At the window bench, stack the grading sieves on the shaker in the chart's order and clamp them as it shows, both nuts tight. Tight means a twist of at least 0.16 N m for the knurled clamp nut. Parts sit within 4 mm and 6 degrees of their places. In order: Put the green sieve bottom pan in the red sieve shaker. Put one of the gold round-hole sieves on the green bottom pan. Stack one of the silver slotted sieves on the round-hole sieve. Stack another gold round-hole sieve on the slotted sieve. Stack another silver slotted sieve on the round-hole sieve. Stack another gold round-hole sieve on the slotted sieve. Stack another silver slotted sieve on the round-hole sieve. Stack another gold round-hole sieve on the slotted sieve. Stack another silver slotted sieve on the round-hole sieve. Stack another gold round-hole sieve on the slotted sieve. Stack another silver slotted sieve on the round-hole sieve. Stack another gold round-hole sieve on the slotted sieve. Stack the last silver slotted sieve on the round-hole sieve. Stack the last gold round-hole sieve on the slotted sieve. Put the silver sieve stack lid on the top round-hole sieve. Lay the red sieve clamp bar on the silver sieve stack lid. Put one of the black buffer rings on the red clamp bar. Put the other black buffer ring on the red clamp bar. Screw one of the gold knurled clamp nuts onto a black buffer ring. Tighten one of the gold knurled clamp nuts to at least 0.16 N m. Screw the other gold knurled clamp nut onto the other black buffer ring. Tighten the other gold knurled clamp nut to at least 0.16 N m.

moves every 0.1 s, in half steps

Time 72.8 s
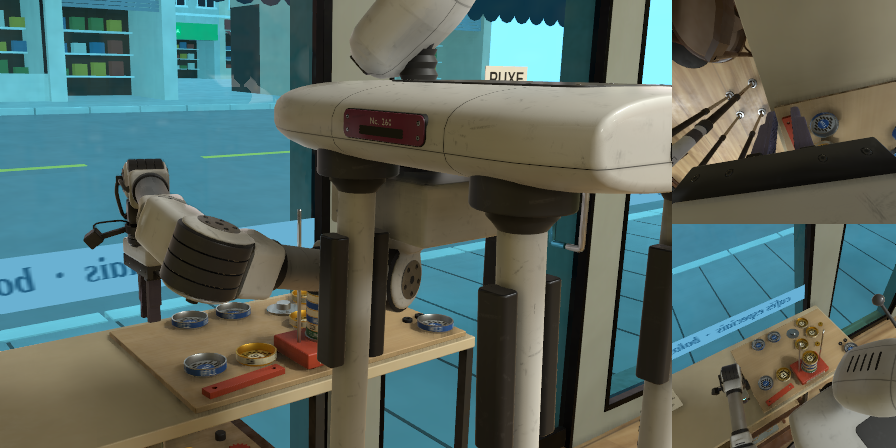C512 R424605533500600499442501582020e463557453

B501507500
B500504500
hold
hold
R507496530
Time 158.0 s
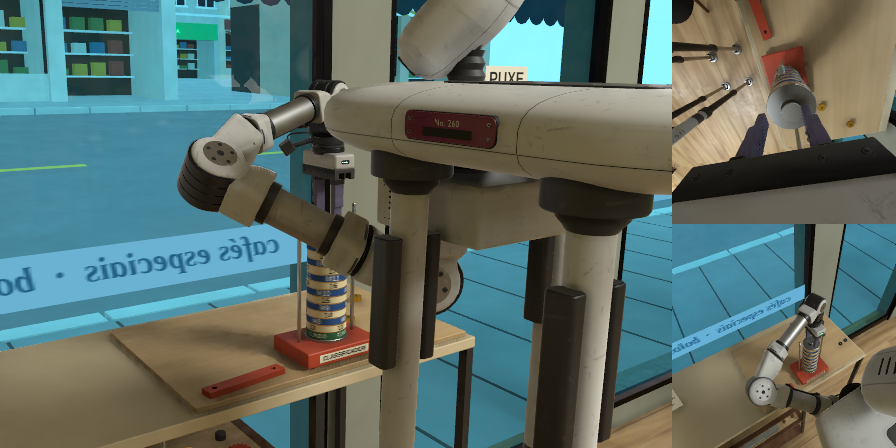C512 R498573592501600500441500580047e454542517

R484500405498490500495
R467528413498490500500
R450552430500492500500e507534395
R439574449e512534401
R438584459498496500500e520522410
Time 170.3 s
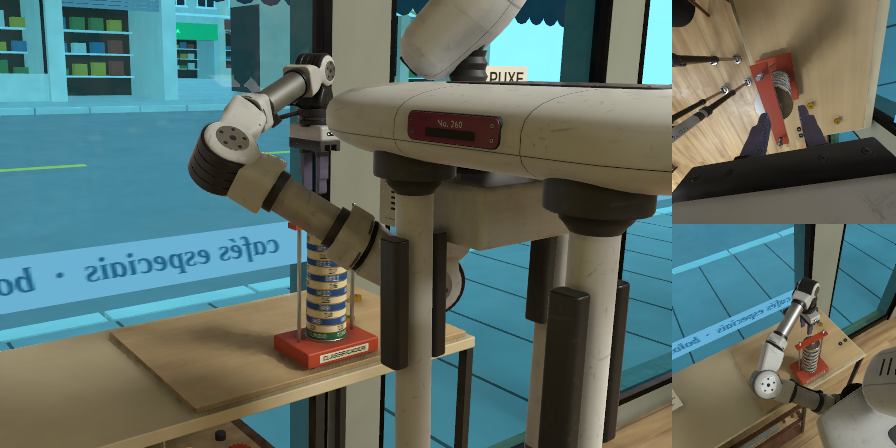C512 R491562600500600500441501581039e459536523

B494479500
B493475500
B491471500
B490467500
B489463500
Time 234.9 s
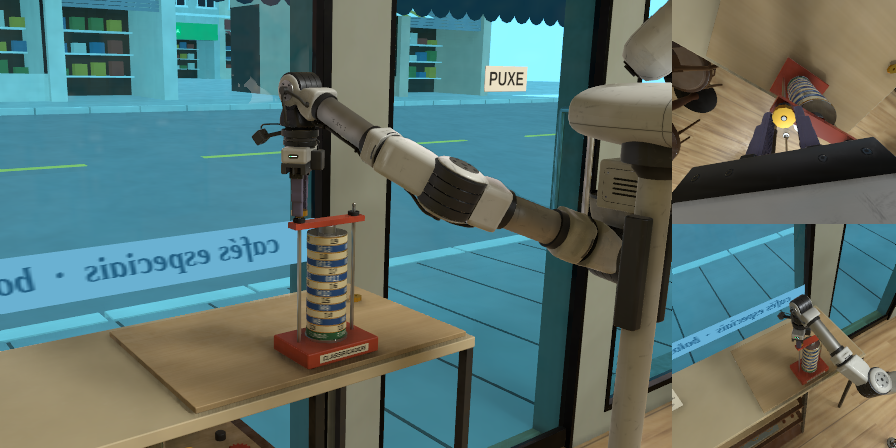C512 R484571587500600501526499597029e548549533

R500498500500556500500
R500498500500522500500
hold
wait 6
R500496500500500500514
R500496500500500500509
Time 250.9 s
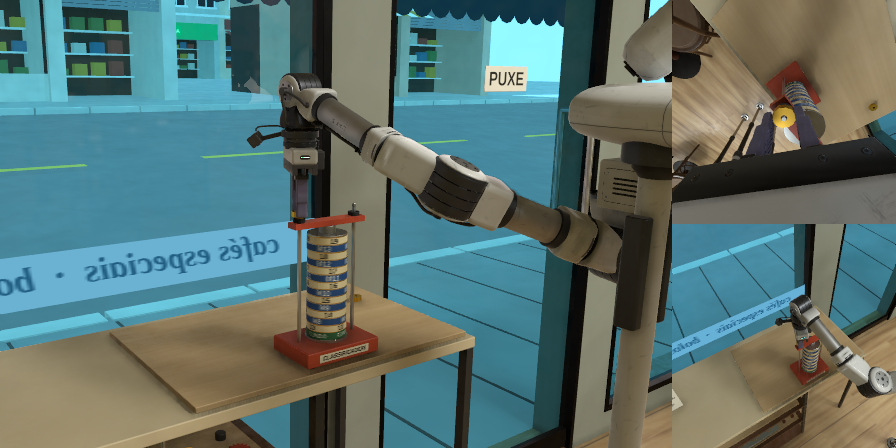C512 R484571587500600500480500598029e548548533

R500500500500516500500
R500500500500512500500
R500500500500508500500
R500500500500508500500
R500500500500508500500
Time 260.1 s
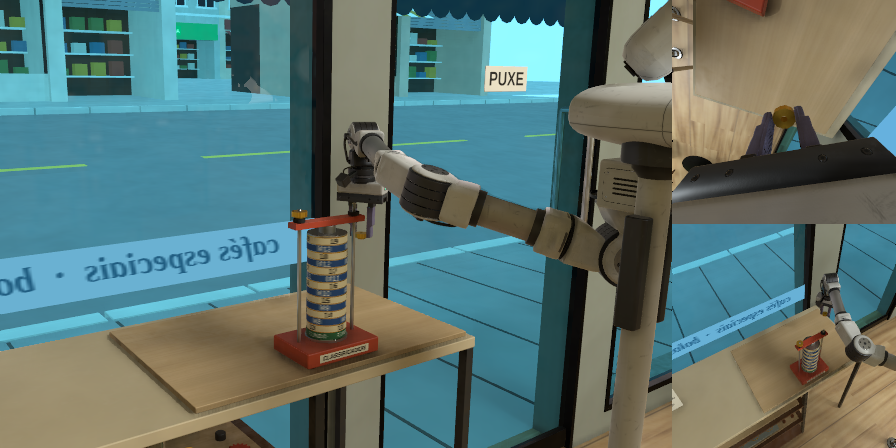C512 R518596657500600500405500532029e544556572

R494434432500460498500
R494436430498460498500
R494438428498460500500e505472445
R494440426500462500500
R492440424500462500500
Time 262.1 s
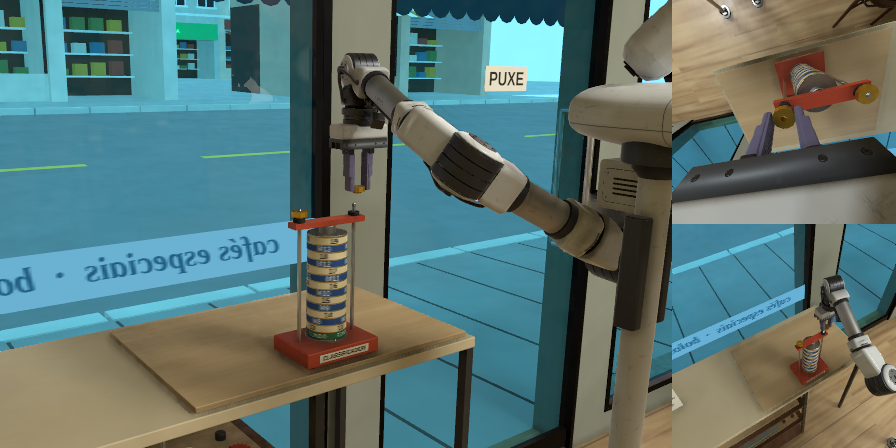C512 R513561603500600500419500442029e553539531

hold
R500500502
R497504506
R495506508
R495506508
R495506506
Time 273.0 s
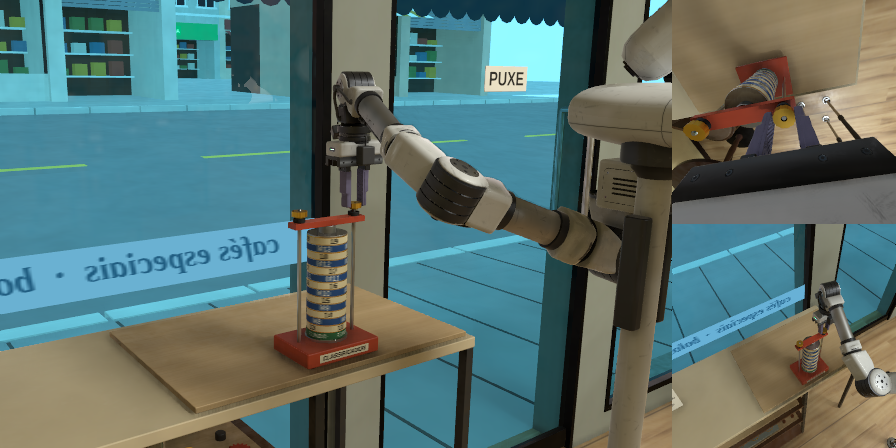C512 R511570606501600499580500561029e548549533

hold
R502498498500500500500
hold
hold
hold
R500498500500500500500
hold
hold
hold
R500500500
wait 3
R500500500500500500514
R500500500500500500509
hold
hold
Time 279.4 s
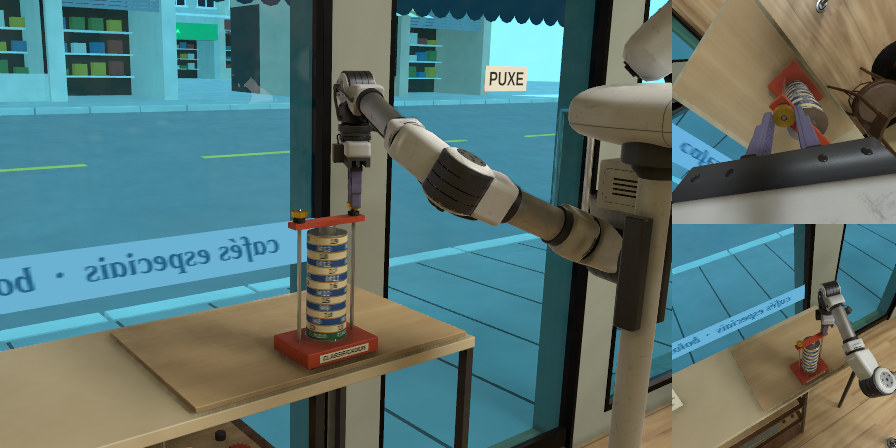C512 R511570606501600500500500400029e550545532

R500500498500620502500e502496498
R500500498500622500500
R500500498498622500500e500498500
R500500500498620500500e502496500
R500500500500620500500
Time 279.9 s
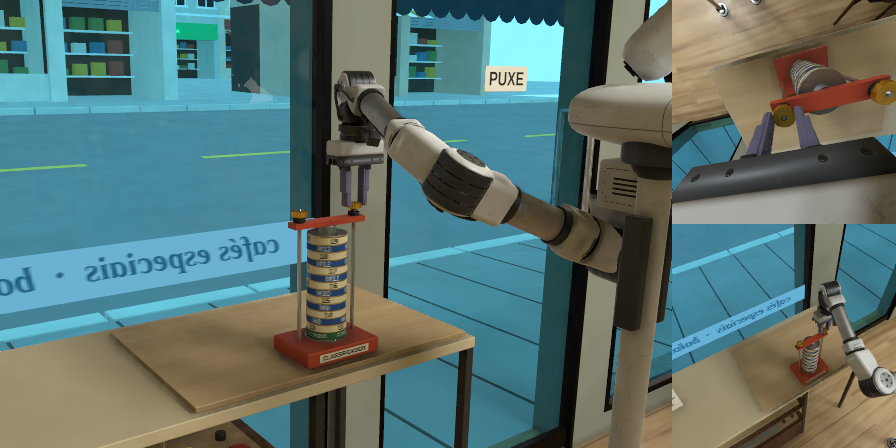C512 R511570606500600499413500451029e550545532

R500500500500620500500e502498498
R500500500500620500500e502498498
R500500500500620500500e500500498
R498500500500622500500e502498498
R498500500500622500500
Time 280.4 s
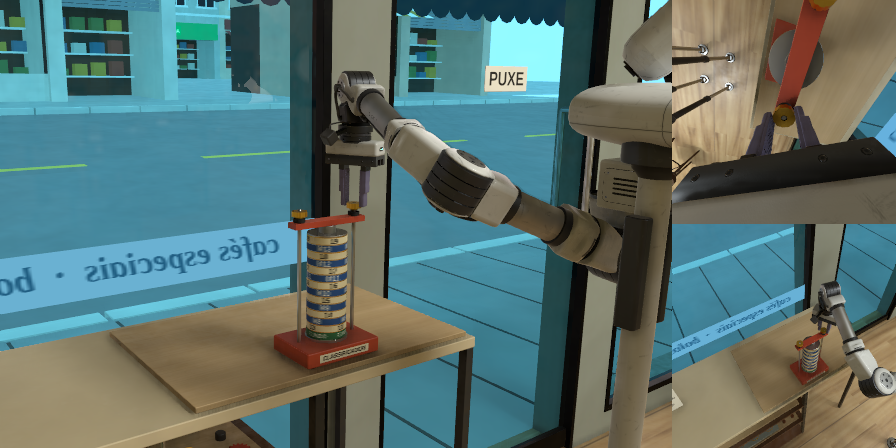C512 R511570606500600500415500552029e550545531

R498500500500620500500e502498498
R498500500500620500500e502498498
R500500500500620502500
R500500500500620502500e500502498
R500500500500620500500e500500500
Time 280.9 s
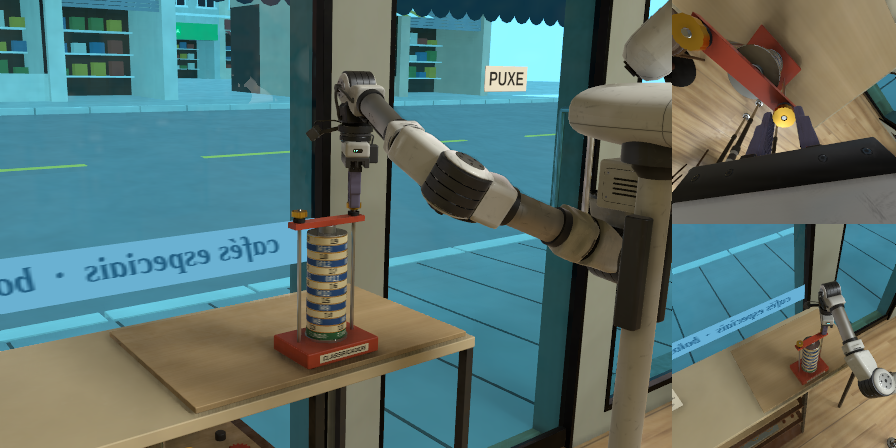C512 R511570606499600500504500600029e549546531

R500500500500618500500
R500500500500608500500
R500500500500592500500
R500500500500558500500
hold
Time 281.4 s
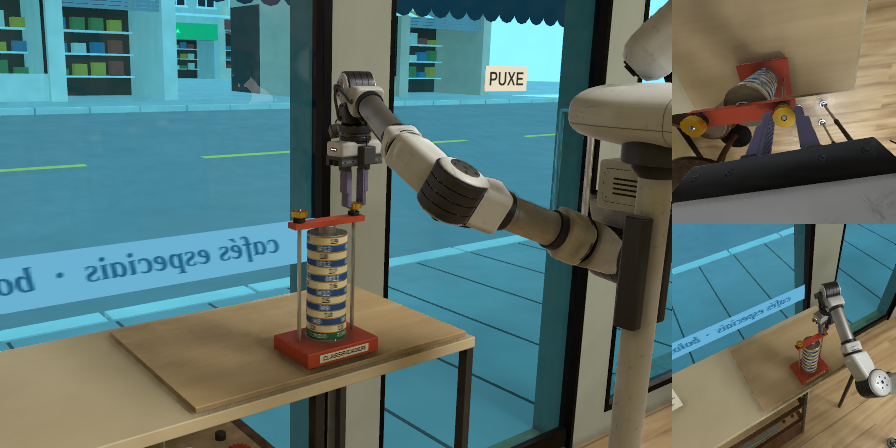C512 R511570606500600501577499563029e548549532

hold
hold
R498500500500500500514
R498500500500500500509
hold
hold
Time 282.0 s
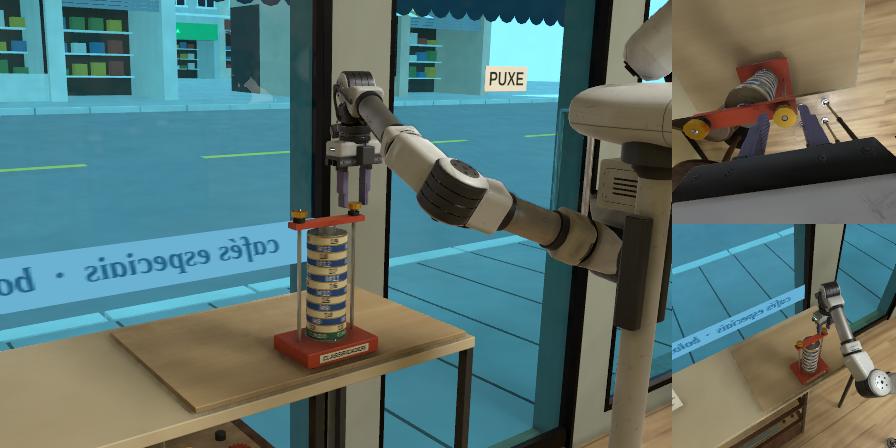C512 R511570606500600501578499562043e547549533

hold
R502500500
R502500500500480500500
R500500500500446500500
R500500500500414500500
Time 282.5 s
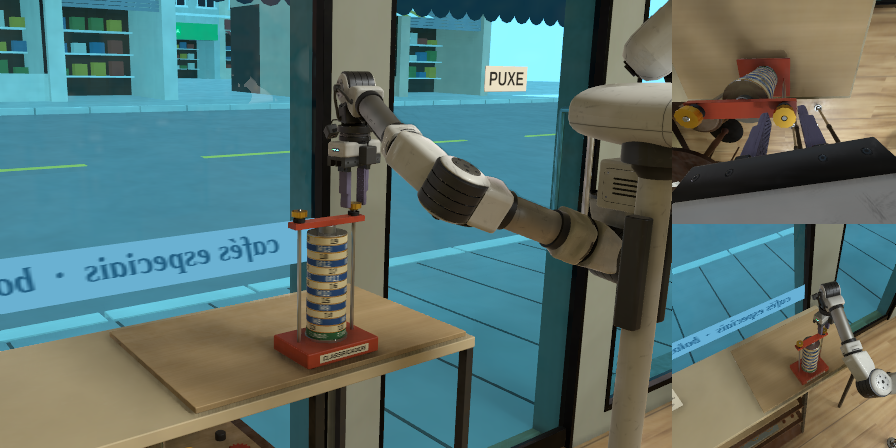C512 R511570606500600500561500579038e548548532

R500500500500394500500
R500500500500384500500e515468493
R500500500500380500500
R500498500500380500500
R500500500500380500500e510482497
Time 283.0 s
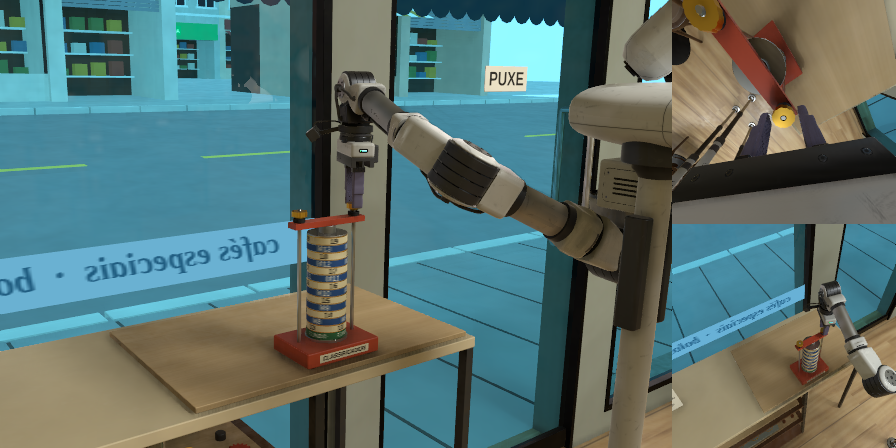C512 R511570606500600500464500593038e551541531

R500500500502380500500e504496498
R500500500502380500500
R500500500500380500500e500500500
R502500500500380500500
R502500500500380500500e496504500
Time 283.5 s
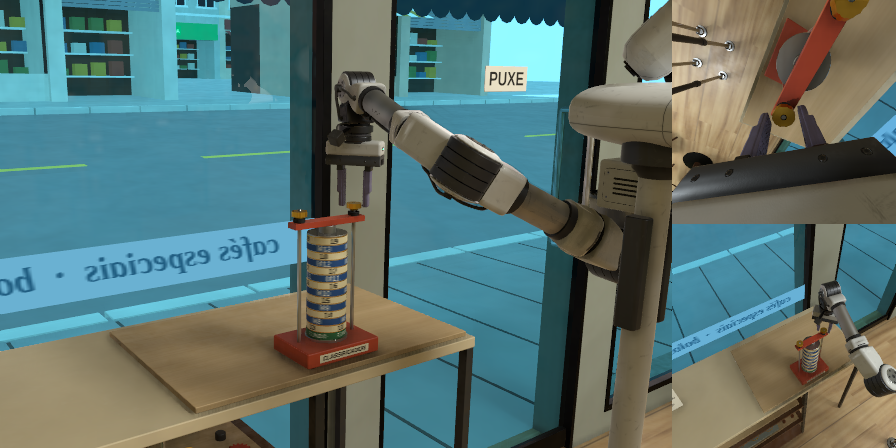C512 R511570606499600500401500514038e552540531

R500500500500380500500e498504500
R500500500502380500500e496504502
R500500500500380500500e500502500
R500500500500380500500e502498500
R500500500500380500500e498502502
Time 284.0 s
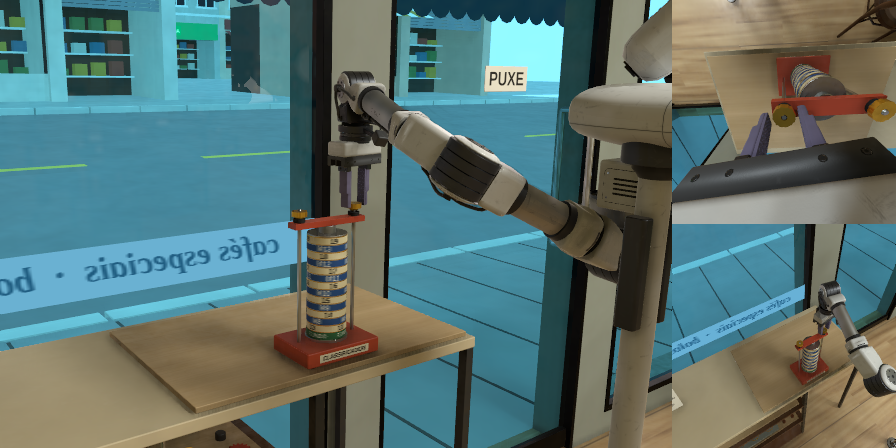C512 R511570606500600499439500421038e552540531

R500500500500378500500
R500500500500378500500e498502500
R500500500500380500500e500502498
R500500500500380500500e498504498
R500500500500380500500e500500500
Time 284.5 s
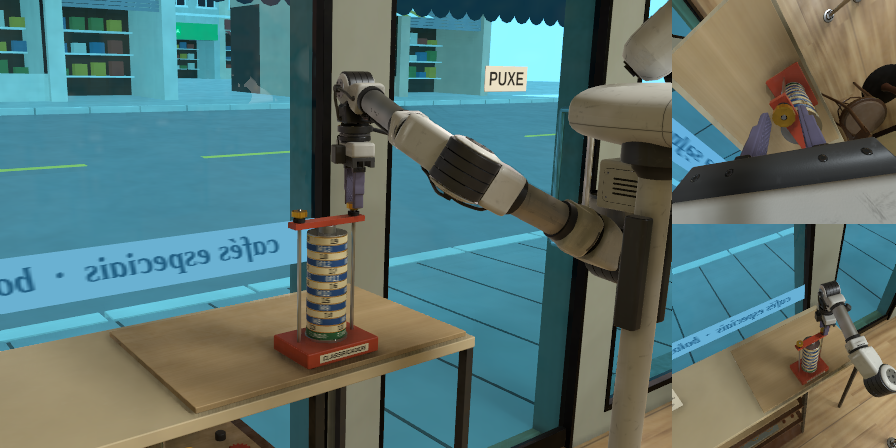C512 R511570606501600500540499408038e552540531

R500500500500380500500e498502500
R500500500500380500500e498504500
R500500500500380500500e500500498
R500500502500386500500e502496498
R500500500500396500500e502496500
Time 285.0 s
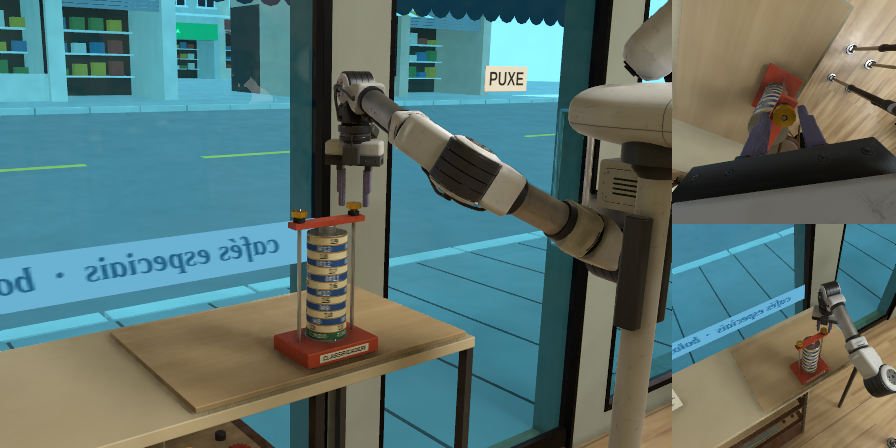C512 R511570606500600500599500487038e552540531

R500500500500424500483
R500500500500462500500
hold
hold
hold
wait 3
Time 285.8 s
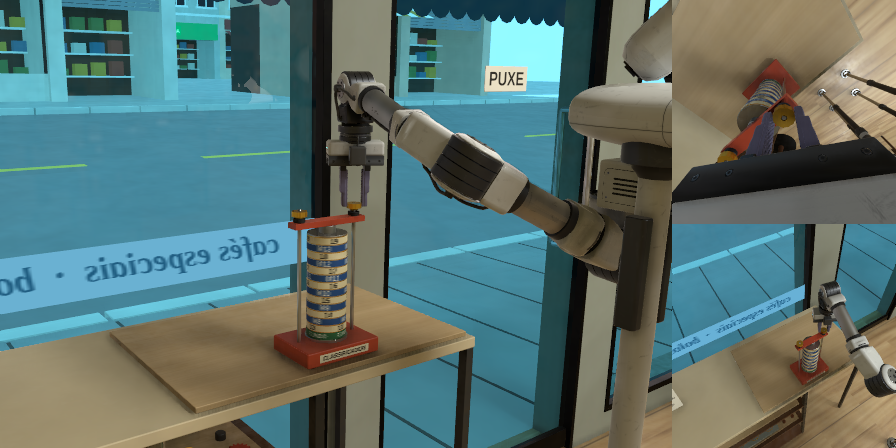C512 R511570606500600500599500512029e553539531

R500500500500536500500
R500500500500574500500
R500500500500600500500
R502500500500612500500
R502500500500618500500
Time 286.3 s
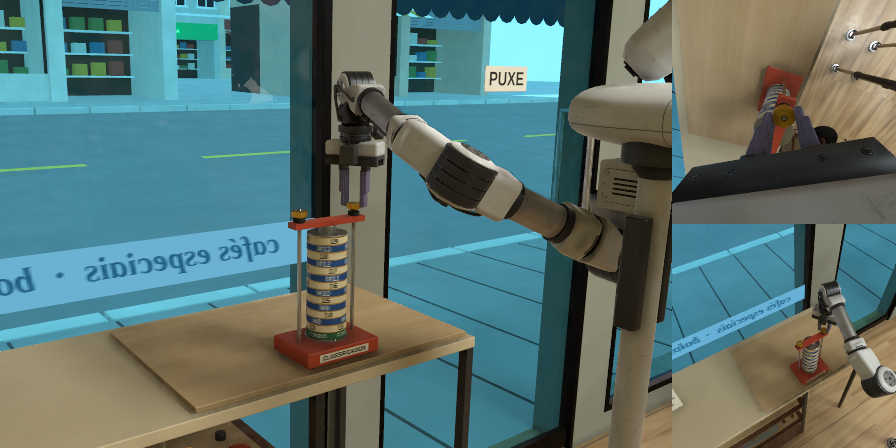C512 R511570606500600500587500451029e550543531

R502500500500620500500e494510502
R500500500500620500500
R500500500500622500500e500498500
R500500500500622500500e502496500
R500500498500620500500
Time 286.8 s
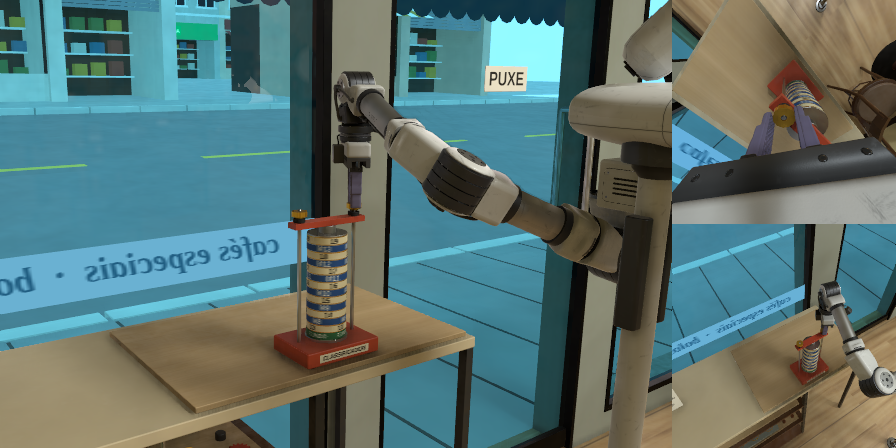C512 R511570606500600500500500400029e550545532

R500500498500620500500e502498498
R500500498500620500500
R500500500500620500500e500498500
R500500500500620500500e502496500
R500500500500620500500
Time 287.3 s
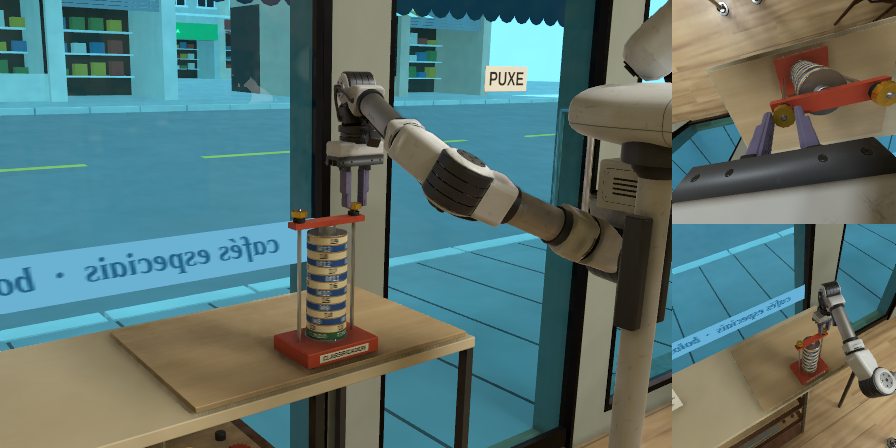C512 R511570606500600500413500451029e550545531

R500500500500620500500e502498498
R500500500500622500500
R500500500500622502500e500500498
R500500500500620500500e502496498
R500500500500620500500
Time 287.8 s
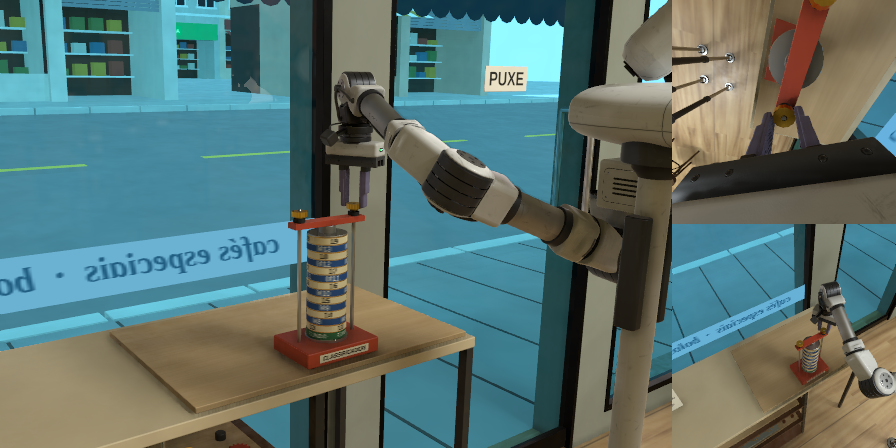C512 R511570606500600500415500552029e550545531

R500500500500620500500e502498498
R500500500500620500500e500500500
R500500500500620502500
R500500500500622500500e500500500
R500500500500622500500
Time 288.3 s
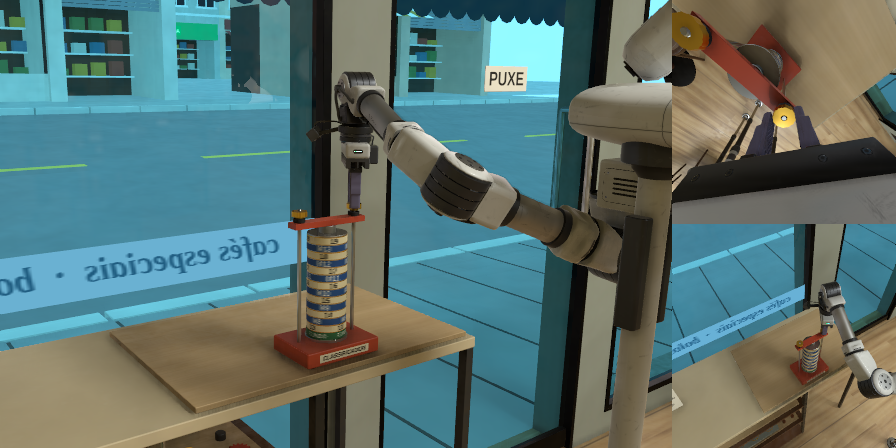C512 R511570606500600500504500600029e549546531

R500500500500618500500e496508502
R500500500500608500500
R500500500500592500500
R500500500500556500500
R500500500500522500500
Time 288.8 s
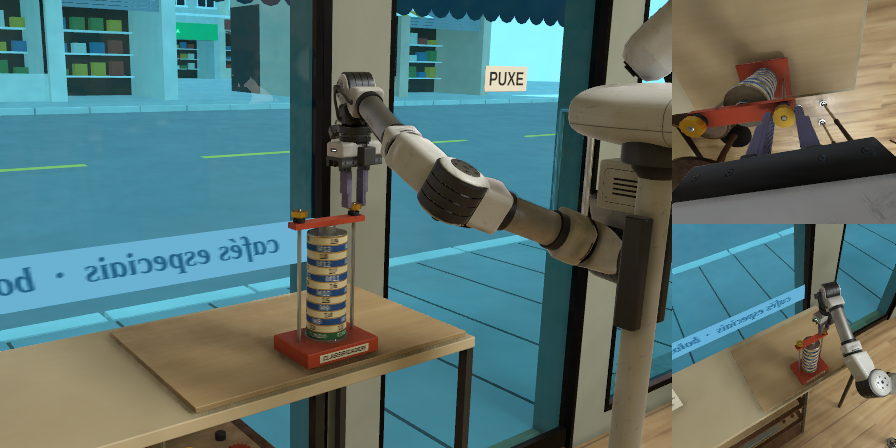C512 R511570606500600501577499564029e548549532

hold
hold
R500500500500500500515
R500500500500500500509
hold
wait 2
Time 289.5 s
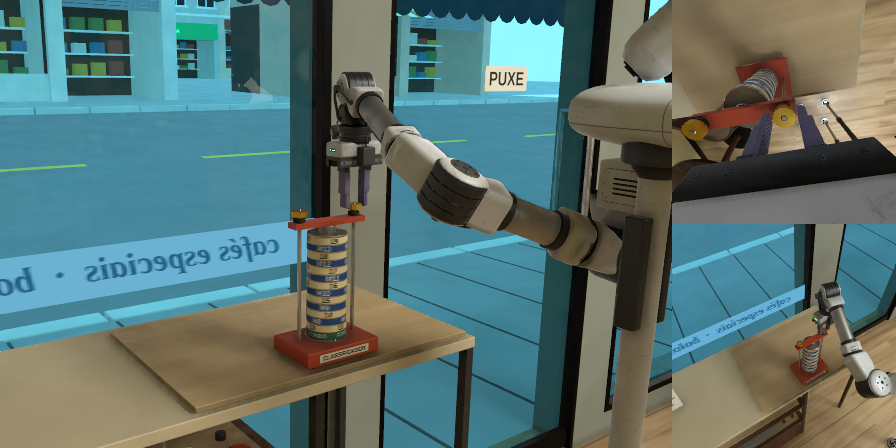C512 R511570606500600501578499562038e548549532

hold
R500500500500494500500
R500500500500466500500
R500500500500430500500
R500500500500402500500
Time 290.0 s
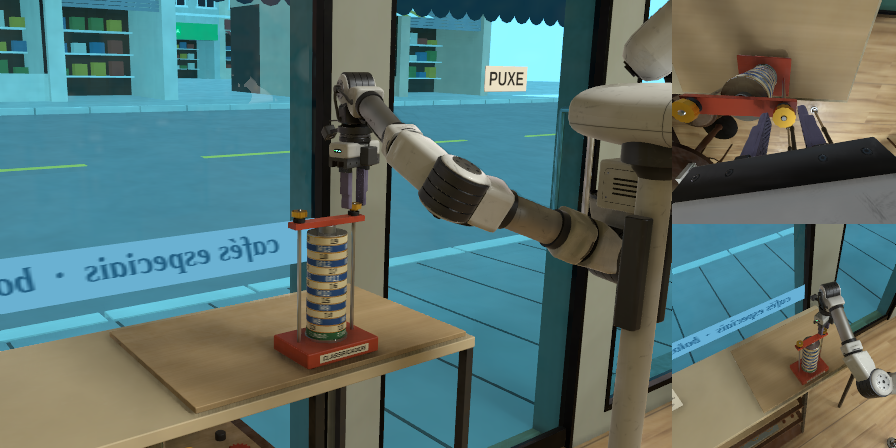C512 R511570606500600501554500584038e548548532

R500498500500388500500
R500500500500382500500
R500500500500380500500e518466494
R500500500500380500500
R500498500500380500500e506488498
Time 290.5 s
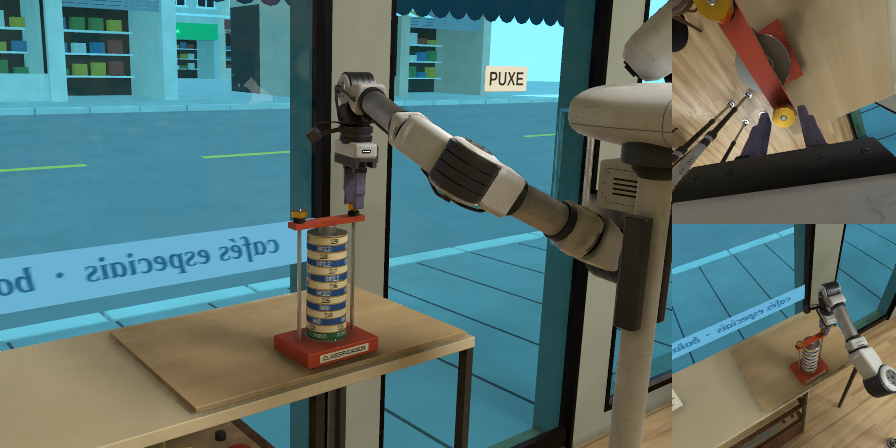C512 R511570606499600500455500589038e552541531

R500500500502380500500
R500502500502380500500e500500498
R500500498500378500500e500500500
R500500500500380500500e498500502
R500500500500380500500e498502502
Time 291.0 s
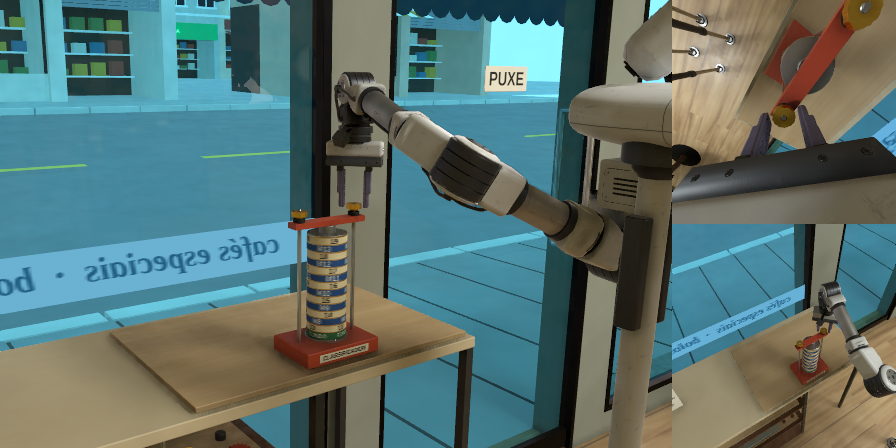C512 R511570606500600500400500504038e552540531

R500500500500380500500
R500500500500380500500e498504502
R500498500500380500500
R500500502500380500500e496504500
R500500500500380500500e498502498
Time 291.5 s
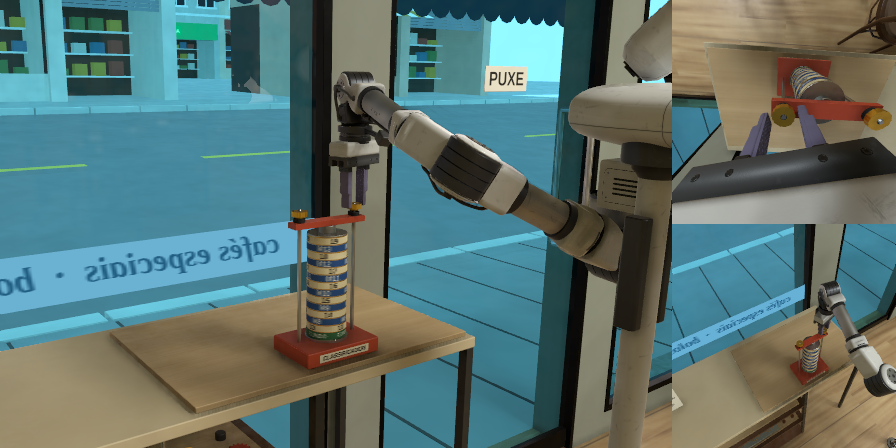C512 R511570606500600499448499415038e552540531

R502500500500380500500e498504498
R500500500500380500500e500502498
R500500500500380500500e502498498
R500500500500380500500e498504498
R500500500500378500500
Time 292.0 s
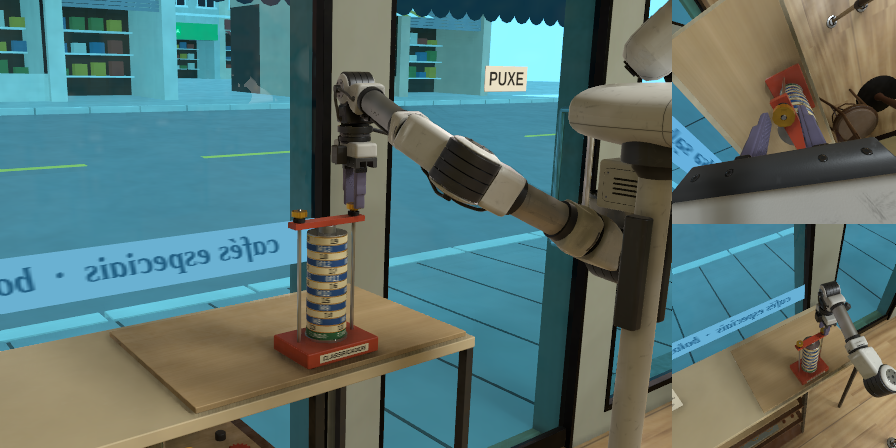C512 R511570606501600500549500413038e552540531

R500500502500380500500e500502500
R500500500500380500500e500502498
R500500500500382500500e500502498
R500500500500390500500e500498498
R500500500500408500484
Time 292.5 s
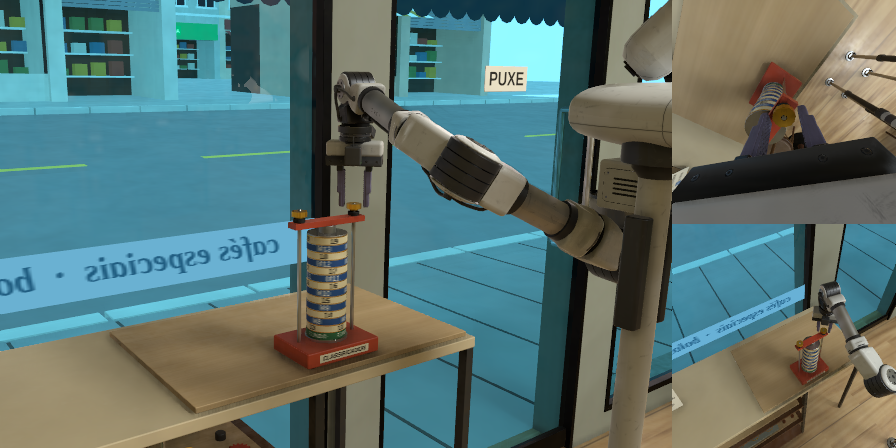C512 R511570606500600500600500495038e552540531

R500500500500444500500e500500500
R500500500500478500500
hold
hold
hold
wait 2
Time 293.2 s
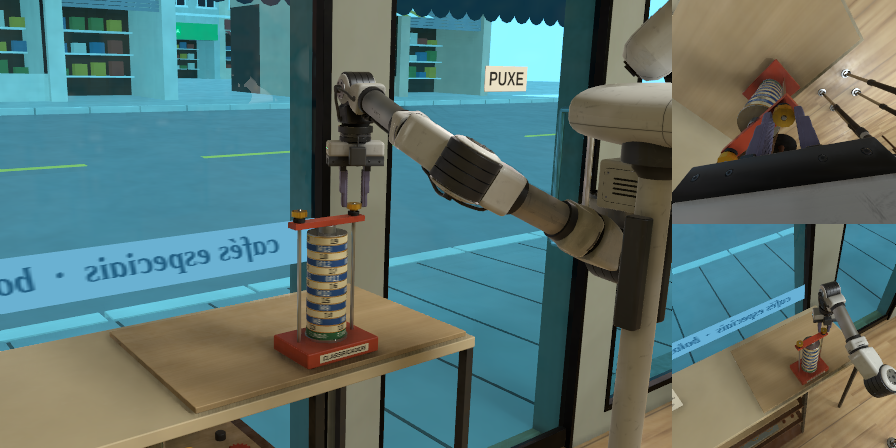C512 R511570606500600500599500512029e552540531

R500500500500536500500
R500500500500572500500
R500500500500600500500
R500500500500612500500
R500500500500620500500
